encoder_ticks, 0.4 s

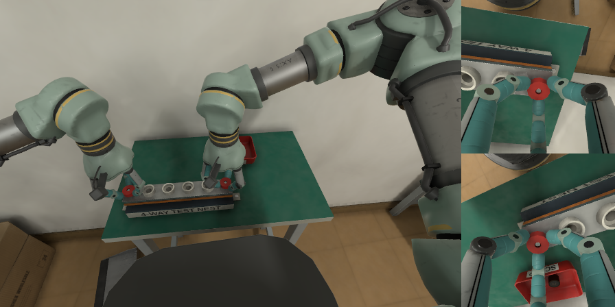R joints 112 17 -113 114 -99 80 -149, 410 -40 81, 0 0 -100, 81 59 0, 26, tips 0 -21 147, 18 10 147, -18 11 147. L joints 82 45 -73 121 -136 128 155, 419 203 82, 0 0 -100, -58 81 0, 25, tips 0 22 147, 17 -10 147, -18 -10 147. Torso joints 247. Base. Camera 105 -10 504, 69 -10 -72, -14 -99 0
3327,2247,765,3348,923,2961,347,26,0,-21,147,18,10,147,-18,11,147,2976,2564,1217,3427,504,3509,3808,25,0,22,147,17,-10,147,-18,-10,147,247,0,0,2048

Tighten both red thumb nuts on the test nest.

3300,2260,799,3350,891,2999,976,8,0,-6,141,2,2,139,-1,0,138,3052,2576,1112,3428,592,3396,3240,8,0,3,138,-2,1,135,2,0,135,247,0,0,2048
